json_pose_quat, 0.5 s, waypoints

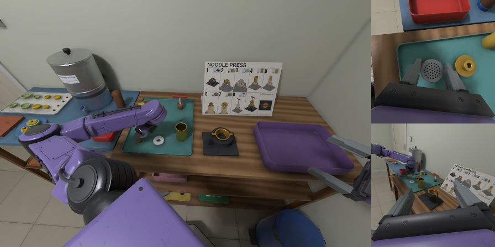R 480 -80 294, 6 100 -7, 93 -3 35, 94. L 276 521 63, -20 51 -84, 94 35 0, 55. Base. Camera 107 54 612, 49 46 -74, 69 -73 0
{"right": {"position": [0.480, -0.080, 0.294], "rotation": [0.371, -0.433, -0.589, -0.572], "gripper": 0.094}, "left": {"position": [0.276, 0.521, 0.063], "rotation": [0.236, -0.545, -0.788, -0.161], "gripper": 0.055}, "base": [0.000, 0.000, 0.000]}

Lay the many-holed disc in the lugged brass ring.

{"right": {"position": [0.480, -0.080, 0.293]}, "left": {"position": [0.428, 0.476, 0.106], "rotation": [0.171, -0.773, -0.567, -0.228], "gripper": 0.048}}
